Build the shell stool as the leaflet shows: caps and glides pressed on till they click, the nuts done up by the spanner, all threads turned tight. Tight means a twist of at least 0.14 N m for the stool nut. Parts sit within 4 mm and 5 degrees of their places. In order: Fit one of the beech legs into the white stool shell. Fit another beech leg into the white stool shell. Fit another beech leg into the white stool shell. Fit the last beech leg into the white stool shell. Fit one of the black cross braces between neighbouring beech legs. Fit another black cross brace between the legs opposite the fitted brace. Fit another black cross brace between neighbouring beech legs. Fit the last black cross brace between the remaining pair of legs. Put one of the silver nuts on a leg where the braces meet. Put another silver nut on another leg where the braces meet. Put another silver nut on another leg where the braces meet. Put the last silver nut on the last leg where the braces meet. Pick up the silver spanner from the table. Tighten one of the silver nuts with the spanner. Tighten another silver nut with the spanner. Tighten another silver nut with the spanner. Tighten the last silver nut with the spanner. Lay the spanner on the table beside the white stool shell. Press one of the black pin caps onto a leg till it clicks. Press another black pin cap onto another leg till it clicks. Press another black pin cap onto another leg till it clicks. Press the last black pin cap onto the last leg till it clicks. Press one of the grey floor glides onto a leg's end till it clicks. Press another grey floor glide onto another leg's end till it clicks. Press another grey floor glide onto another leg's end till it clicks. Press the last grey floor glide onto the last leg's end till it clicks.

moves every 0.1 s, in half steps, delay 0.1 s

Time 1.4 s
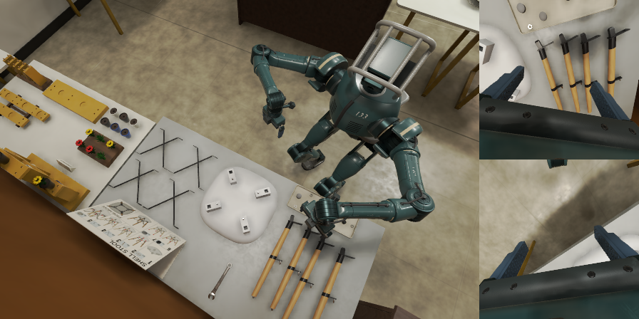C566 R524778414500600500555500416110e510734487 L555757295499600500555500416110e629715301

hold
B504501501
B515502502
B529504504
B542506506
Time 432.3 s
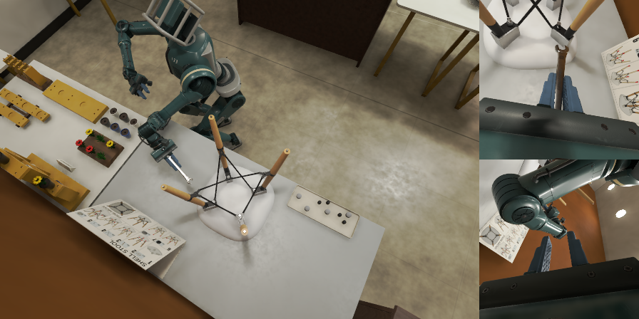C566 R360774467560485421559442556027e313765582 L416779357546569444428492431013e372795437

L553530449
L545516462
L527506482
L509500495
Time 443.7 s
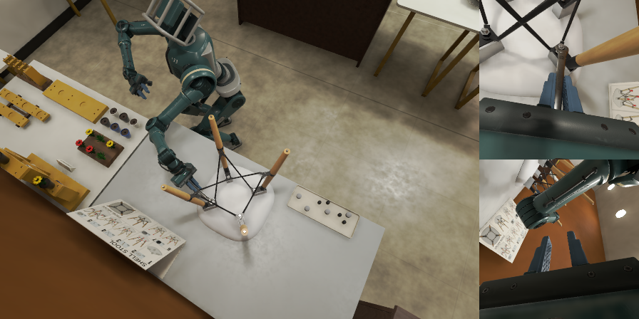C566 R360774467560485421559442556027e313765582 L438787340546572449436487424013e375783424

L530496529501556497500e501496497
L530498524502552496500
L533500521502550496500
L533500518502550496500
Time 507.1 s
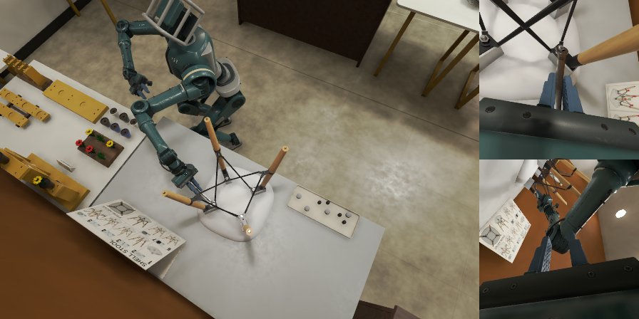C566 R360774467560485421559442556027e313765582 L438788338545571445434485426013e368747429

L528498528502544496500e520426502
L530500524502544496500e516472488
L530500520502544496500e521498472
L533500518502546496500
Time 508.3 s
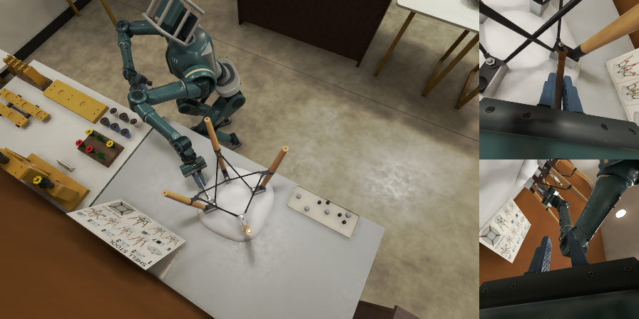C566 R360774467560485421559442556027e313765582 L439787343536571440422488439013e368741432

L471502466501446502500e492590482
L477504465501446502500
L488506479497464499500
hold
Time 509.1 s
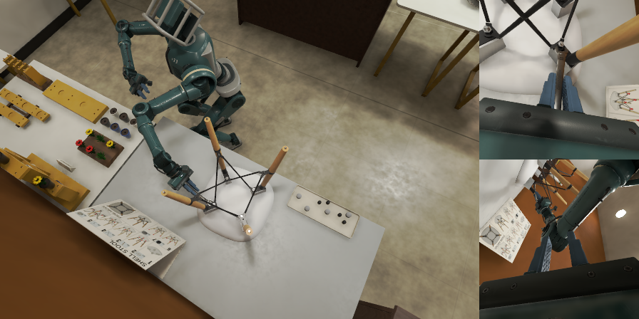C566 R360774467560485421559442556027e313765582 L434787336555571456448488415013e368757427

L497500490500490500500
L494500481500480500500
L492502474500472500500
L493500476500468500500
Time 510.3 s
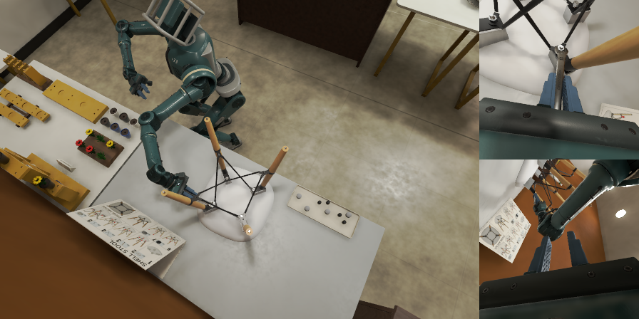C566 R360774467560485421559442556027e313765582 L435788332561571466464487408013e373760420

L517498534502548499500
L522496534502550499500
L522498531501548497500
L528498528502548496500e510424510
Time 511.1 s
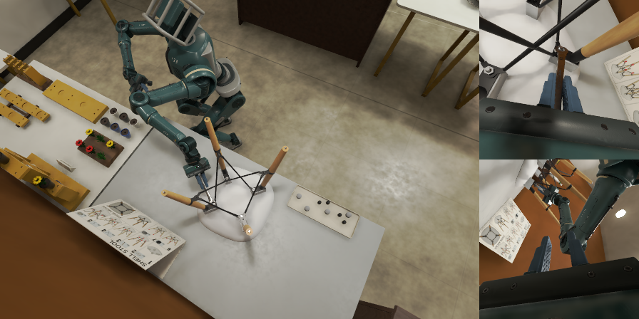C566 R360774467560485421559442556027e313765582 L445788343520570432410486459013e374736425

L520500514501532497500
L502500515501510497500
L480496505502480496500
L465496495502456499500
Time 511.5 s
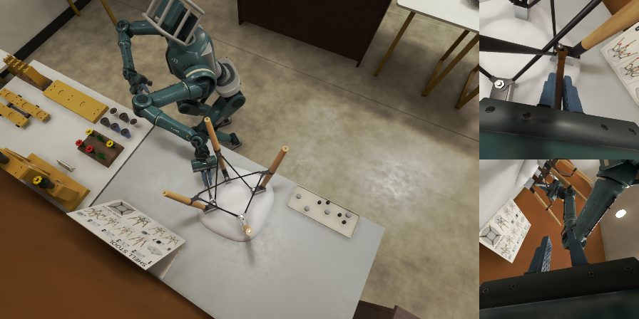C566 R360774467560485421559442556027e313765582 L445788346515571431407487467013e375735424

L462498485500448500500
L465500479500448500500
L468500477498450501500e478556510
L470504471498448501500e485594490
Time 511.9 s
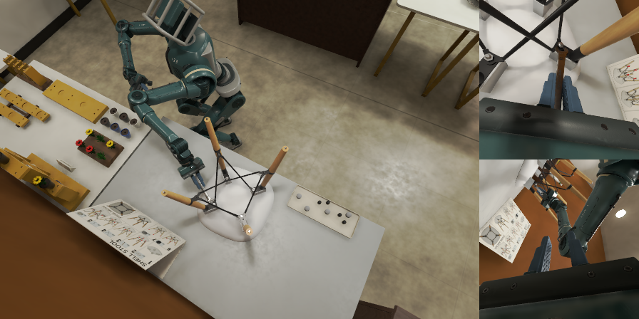C566 R360774467560485421559442556027e313765582 L438787341540571442426488434013e368744431

L474504462501444502500e503604468
L483504471500456500500e513566470
L496502489498480501500
hold
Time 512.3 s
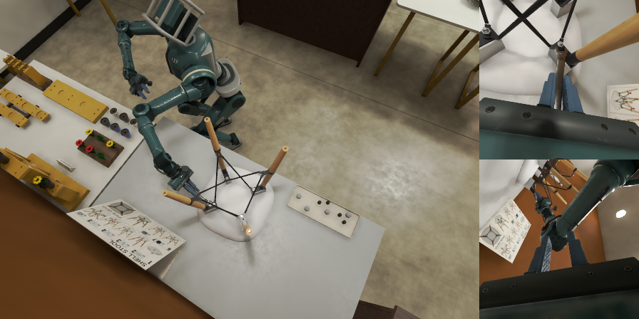C566 R360774467560485421559442556027e313766582 L434788336556571456448488415013e369758426

hold
L499500498500498500500
L498500497499496498500
L497500490500490500500
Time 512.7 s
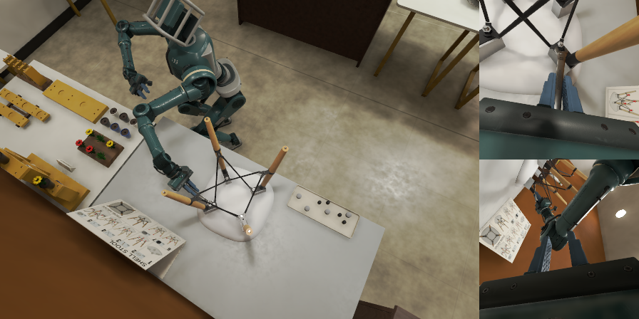C566 R360774467560485421559442556027e313766582 L434788335556571457450488414013e369758426

L493500483500480500500
L493500476500470500500
L496500477498470501500
L500500479498474501500
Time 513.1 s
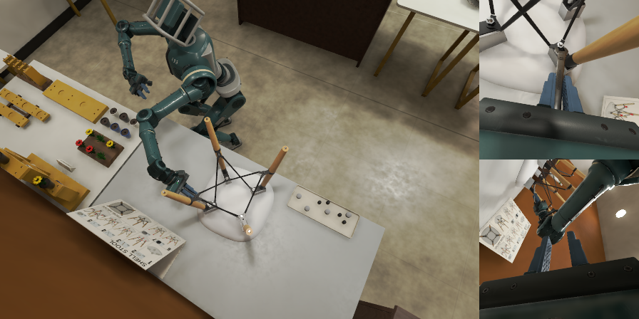C566 R360774467560485421559442556027e313766582 L433787331563571469468488406013e374762419

L503500489498484501500
L507500496
L508500507500508500500
L510500517500520500500
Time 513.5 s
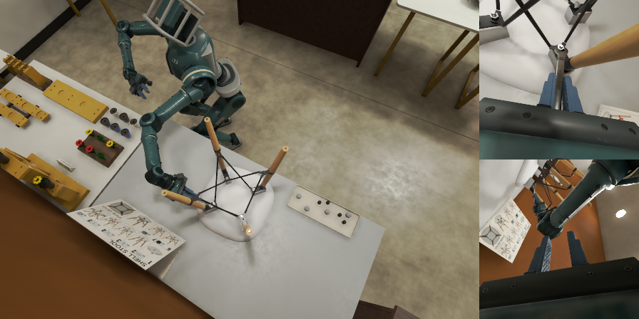C566 R360774467560485421559442556027e313766582 L434788330564571472473487405013e376762416

L509498525500532500500
L512498530500540500500
L519498533502546499500
L522496531502548499500
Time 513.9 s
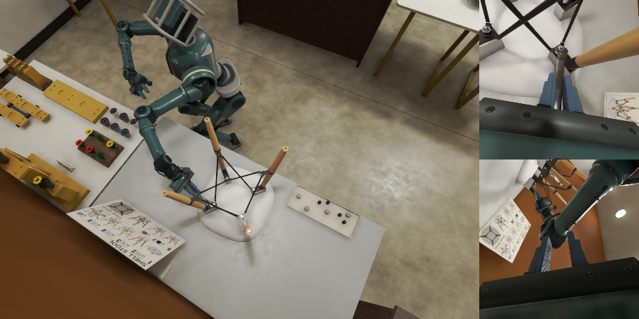C566 R360774467560485421559442556027e313766582 L437788336552571453445486418013e369755426

L524498530501548497500
L525498527502546496500
L528500525502546496500e519450494
L530500520502546496500e525482474
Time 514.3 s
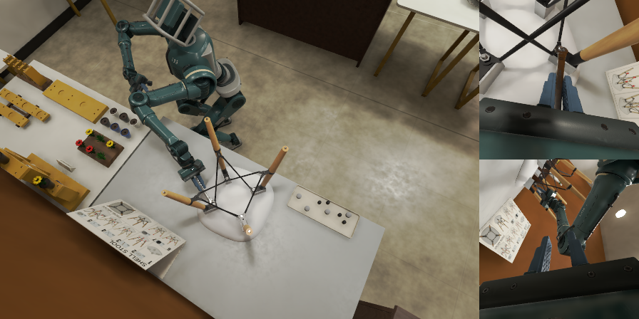C566 R360774467560485421559442556027e313766582 L442788342531570436418485445013e371738429

L531500517502546496500
L529500514502544496500
L515500514501526497500
L498500513501504497500
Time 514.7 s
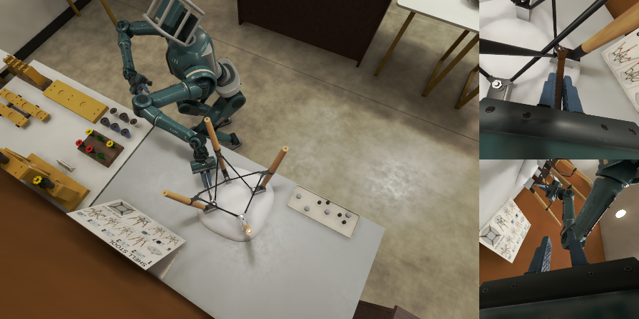C566 R360774467560485421559442556027e313765582 L447788345510570429405485472013e378735422

L477496504502476496500
L464498493502454499500
L461498483500446500500
L465498476501448502500
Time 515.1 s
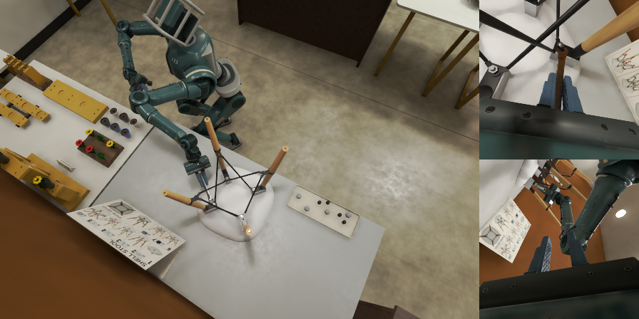C566 R360774467560485421559442556027e313766582 L441788344530571436416488447013e370739431

L471498473499450503500e478566506
L471504470498448501500e488604484
L473508465500446500500
L484504472500460500500
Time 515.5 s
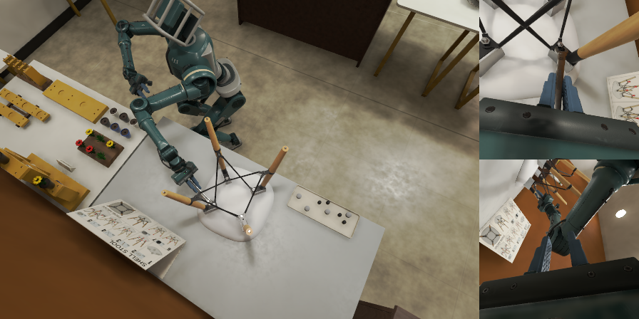C566 R360774467560485421559442556027e313765582 L434788337552571453443488419013e368757428

hold
hold
L501500502498500501500
hold
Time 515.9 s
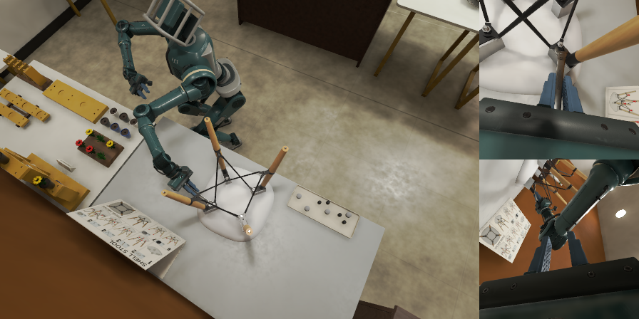C566 R360774467560485421559442556027e313765582 L434788335555571456449487415013e369759426

L500500500498498501500
hold
L498498497500496500500
L496498493500494500500
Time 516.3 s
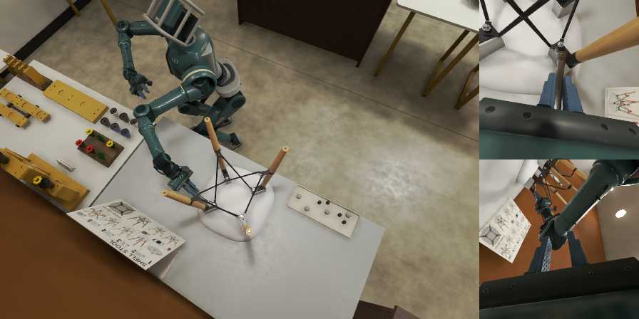C566 R360774467560485421559442556027e313765582 L434788335556571457451487414013e369759426

L496500489500488500500
L495500484500480500500
L495500480500474500500
L498500480500474500500
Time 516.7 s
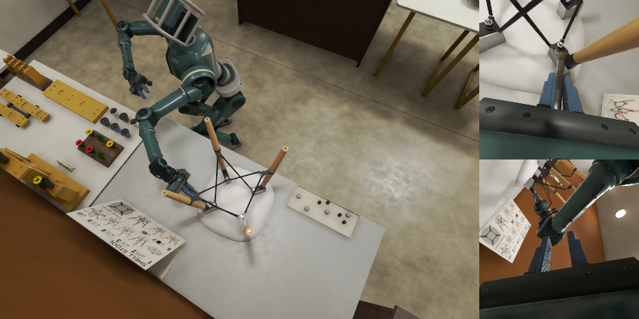C566 R360774467560485421559442556027e313765582 L433787331563571468467488407013e373762420

L504498486498482501500
L506498494498492501500
L506500503500504500500
L510500513500516500500
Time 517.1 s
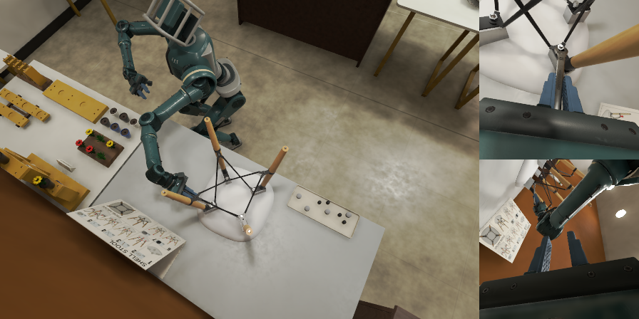C566 R360774467560485421559442556027e313765582 L434787330564571471471487405013e375763417

L511498524498530501500
L515498530500540500500
L518498531501544497500
L520498530501544497500
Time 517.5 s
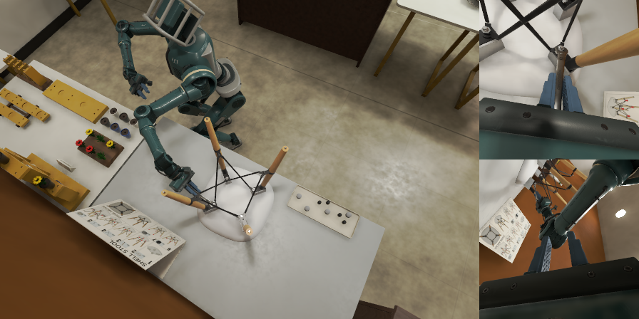C566 R360774467560485421559442556027e313765582 L437788336552571452444485418013e369756426

L523496528502546499500
L527496526503546498500
L529498523502546496500
L531500522501546495500
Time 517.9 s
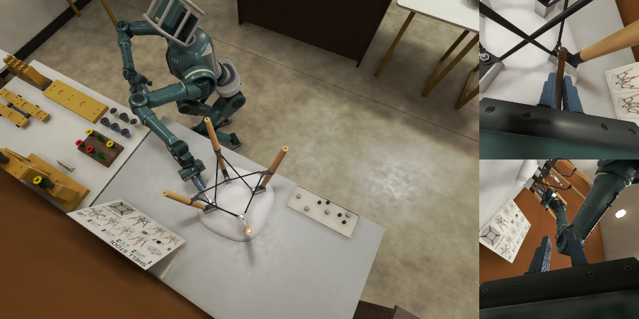C566 R360774467560485421559442556027e313765582 L442788342530571436418485444013e371738428

L531500517501544495500
L529502514501542495500
L516500512502526496500
L499500514501506497500
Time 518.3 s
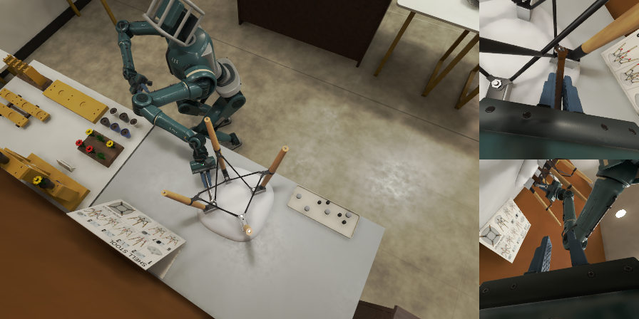C566 R360774467560485421559442556027e313765582 L447788345511570430405485471013e378734422

L478496506502478499500
L464496493503454501500
L461498483500448500500e467508547
L467498479500452500500e475520528
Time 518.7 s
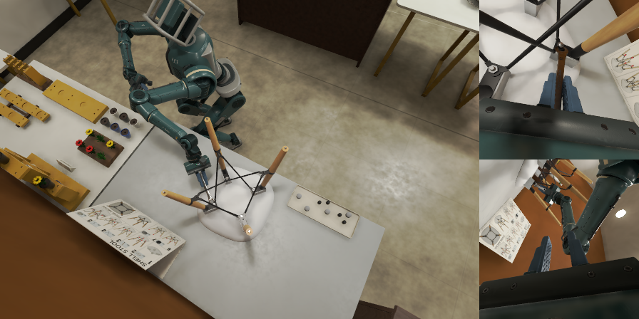C566 R360774467560485421559442556027e313766582 L441787344530571436416487447013e371736431

L471498477498454501500e478556506
L472502472498450501500e480598489
L473506465501446502500e497612467
L482506469500454500500e511574466
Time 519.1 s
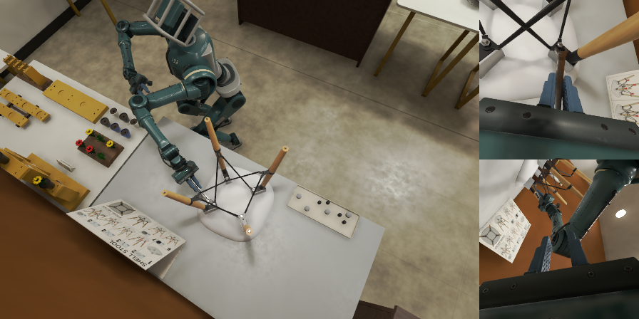C566 R360774467560485421559442556027e313765582 L435787337551571452441487420013e368754429

Le510528481
L499498498498494501500
L500498500
hold
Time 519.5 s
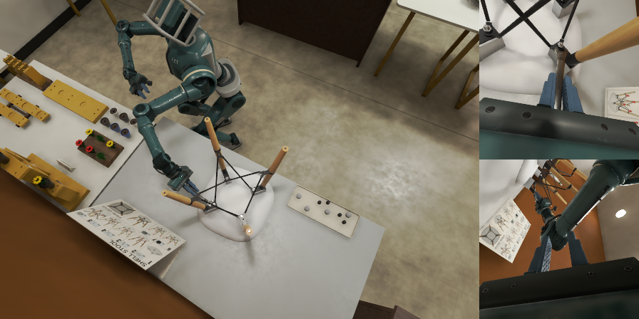C566 R360774467560485421559442556027e313765582 L434787335556571457450487414013e369758426

hold
L498500497500496500500
L494500490500488500500
L493500479500476500500
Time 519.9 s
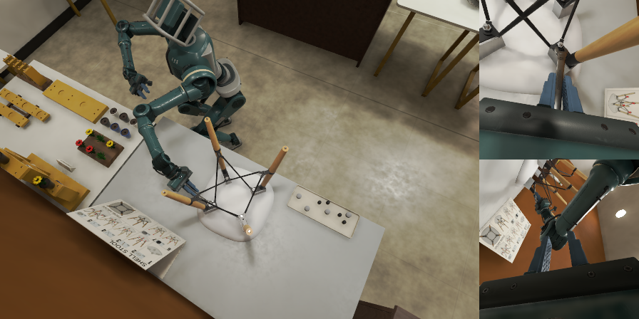C566 R360774467560485421559442556027e313766582 L433788334558571459454487412013e370759425

L493500476500468500500
L496500477498470501500
L501500481498476501500
L506500490500486500500
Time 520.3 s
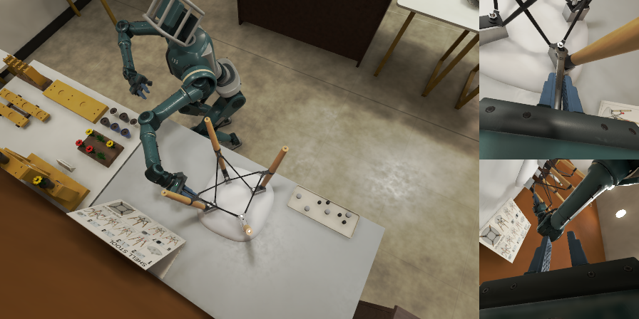C566 R360774467560485421559442556027e313765582 L433787330565571473475487404013e377762416

L507500496
L507498505498506501500
L507498512498514501500
L508498518500526500500
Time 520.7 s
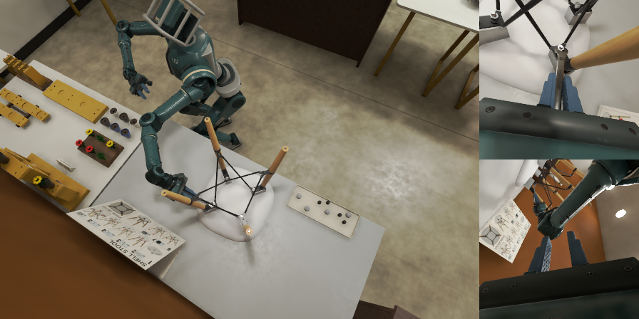C566 R360774467560485421559442556027e313765582 L434787330564571471472486405013e376761417

L510498526502538499500
L511500528499542498500
L515500526499540498500
L512498516502526499500
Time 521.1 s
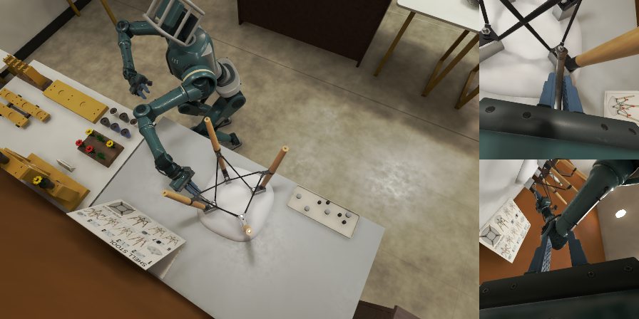C566 R360774467560485421559442556027e313766582 L437788336552571452444485418013e369755427

L505498509502512499500
L503500505501506497500
hold
hold
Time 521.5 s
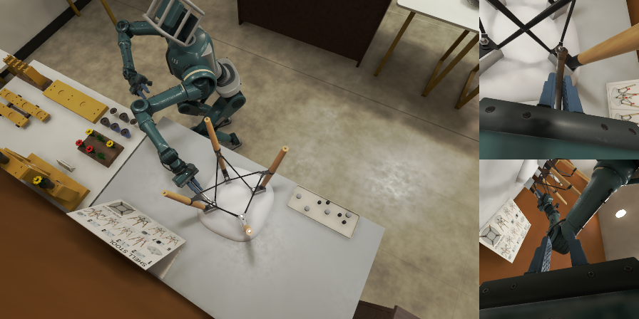C566 R360774467560485421559442556027e313766582 L438788337549570449439486422013e368752428

L500500500502500499500
hold
hold
L509496511501518502500
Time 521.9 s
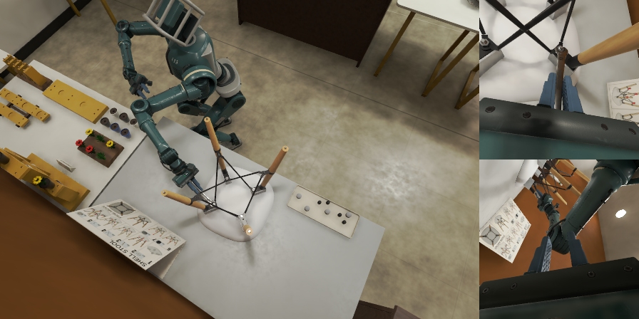C566 R360774467560485421559442556027e313765582 L438788337549571449438487422013e368752428

L519496521501538502500
L526496525498544501500
L525498520501540497500
L518500511502526496500e521462493
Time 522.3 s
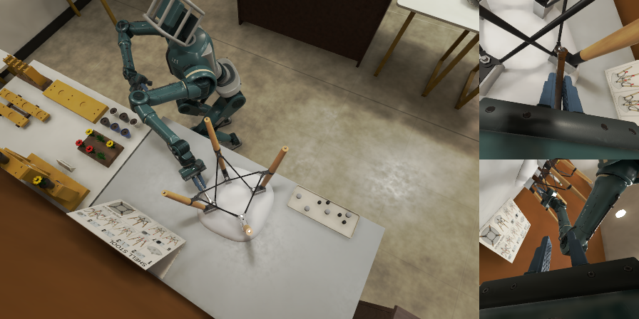C566 R360774467560485421559442556027e313766582 L442788342530571436418485445013e373735429

L510500506501512497500e510484497
L505500504501504497500e502496499
L504500502501502497500
hold
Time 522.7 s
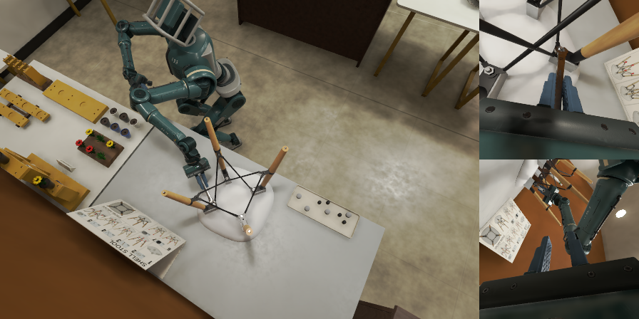C566 R360774467560485421559442556027e313765582 L443788342526571434414486451013e374733428

L501502502
hold
hold
L509498504502510499500
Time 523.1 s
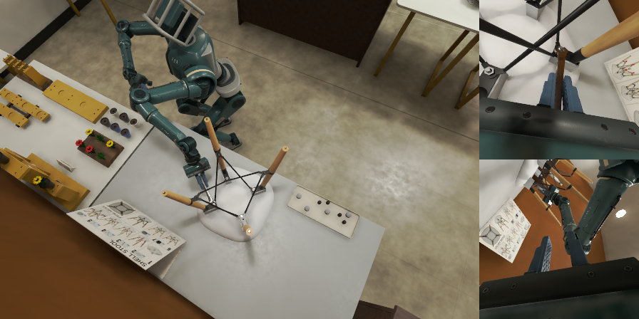C566 R360774467560485421559442556027e313765582 L443788342526570434414486451013e374733428

L516498507502520499500
L518500508500522500500
L517500509499520498500
L513500506501514497500
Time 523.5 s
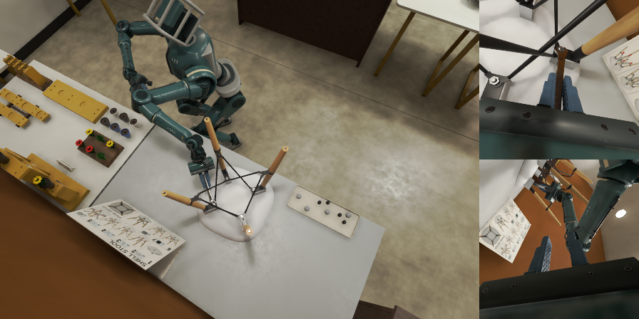C566 R360774467560485421559442556027e313765582 L447788344514570430407486467013e378731424

L509500504501508497500
L506500503502504499500
L505500501502502499500
hold
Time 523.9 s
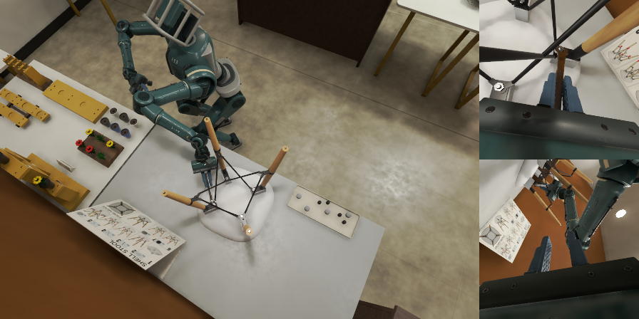C566 R360774467560485421559442556027e313765582 L448788344510571430405486472013e380730422

hold
L499500510
L492498514500492500500
L477496504502472499500
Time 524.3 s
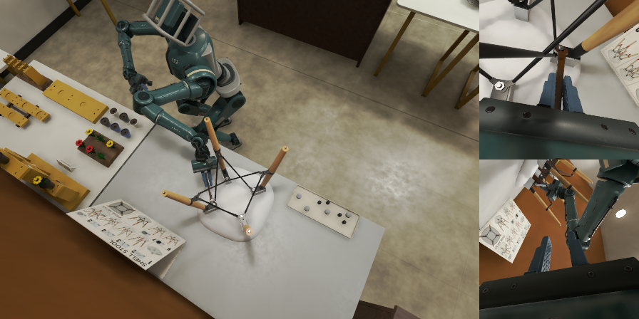C566 R360774467560485421559442556027e313765582 L447788345511570430405486471013e379730423

L466498492502452499500e458510552
L464498486500448500500e468506544
L468498481498452501500e475524524
L471502477498456501500e468574505
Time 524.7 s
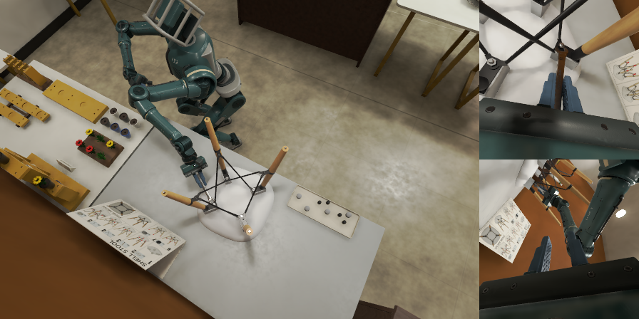C566 R360774467560485421559442556027e313766582 L440787343536571439422487439013e371734432

L472504472501454502500e470620487
L472506463501446502500e493620467
L480504470498454501500
L493502488497478499500
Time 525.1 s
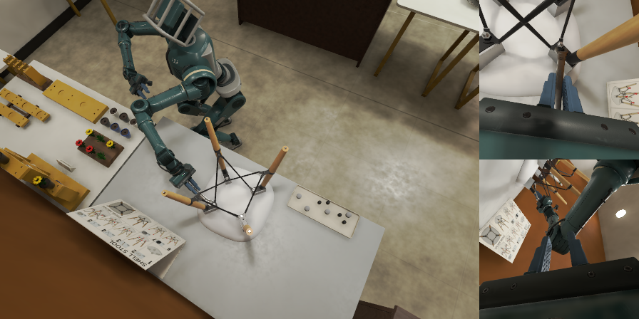C566 R360774467560485421559442556027e313766582 L434788336555571456448488416013e368756427

L499500498498494501500
L500500500
hold
hold
L499500498500498500500
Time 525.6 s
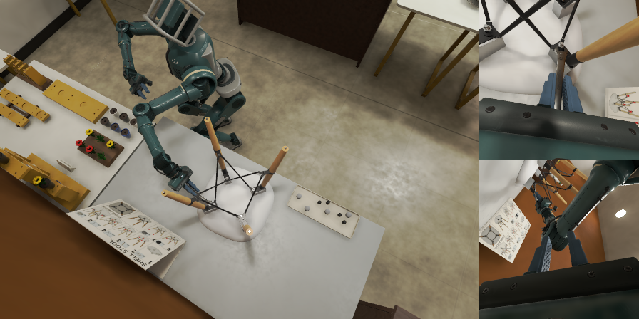C566 R360774467560485421559442556027e313766582 L434788336556571457450487414013e369757426

L500500496500496500500
L499498494500496500500
L499498491500492500500
L499500487500482500500
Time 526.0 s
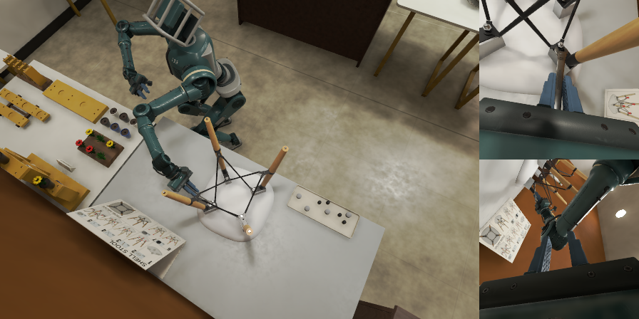C566 R360774467560485421559442556027e313766582 L434787335557571459453487413013e370758424

L502500487500482500500
L504500495
L506500499
L507500505500508500500
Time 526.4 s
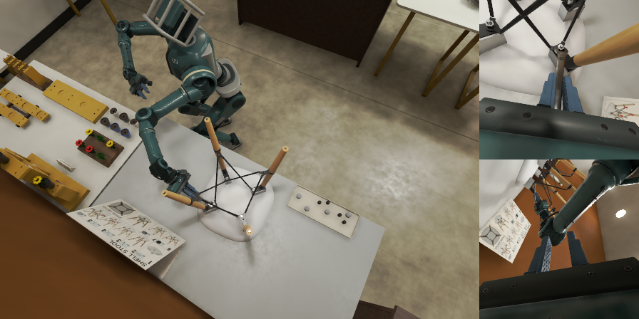C566 R360774467560485421559442556027e313766582 L435787333560571464461487409013e372759421

L511498515500520500500
L514498524498534501500
L518498527500540500500
L518498524502540499500
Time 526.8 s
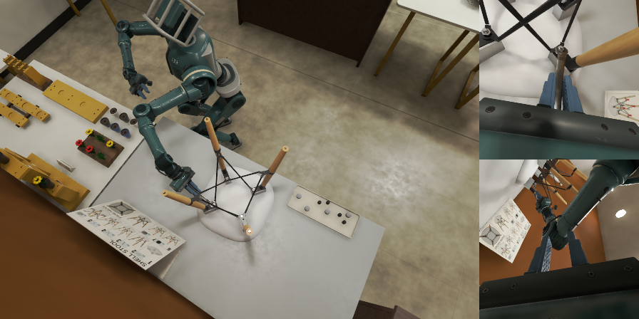C566 R360774467560485421559442556027e313766582 L437788336551571452444485419013e369751427

L516500521501532497500
L512498514501520497500
L506498506502508496500
L504498502503502498500
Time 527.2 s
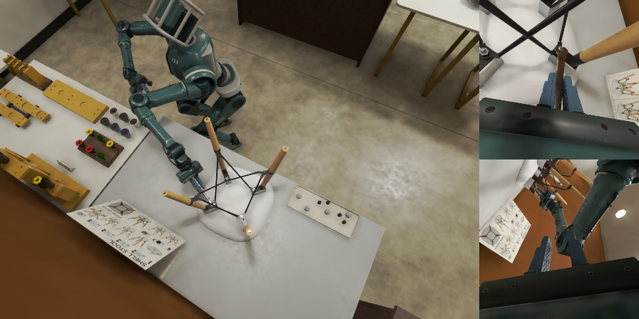C566 R360774467560485421559442556027e313766582 L440788339540571442427486433013e370741429

L504500502502502499500
hold
L501500502
hold
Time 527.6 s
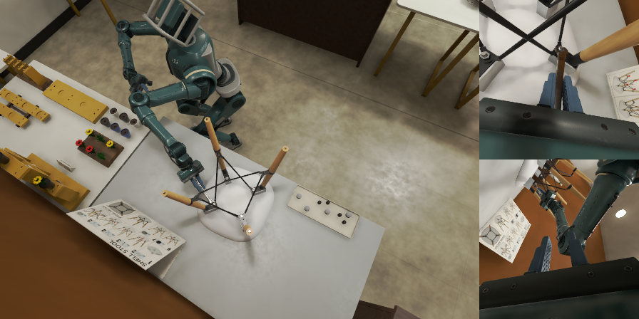C566 R360774467560485421559442556027e313766582 L440788340539571441426486434013e370741429

hold
L508500507500512500500
L520498514500528500500
L523498517500532500500
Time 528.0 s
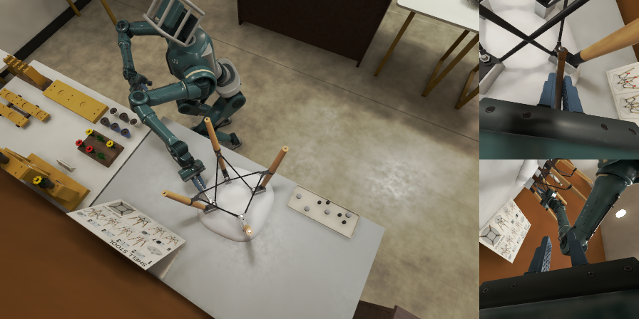C566 R360774467560485421559442556027e313766582 L442788341532571437419486443013e373735429

L522498515501532497500
L522500515500532496500
L523498512501530497500
L517498509501520497500
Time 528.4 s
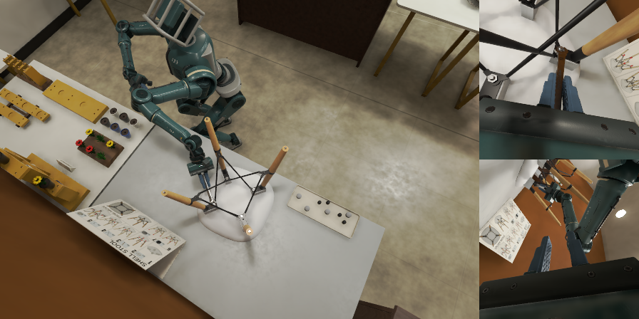C566 R360774467560485421559442556027e313766582 L446788344515571431407485465013e379729424

L509498504501510497500
L506498503501506497500
hold
hold
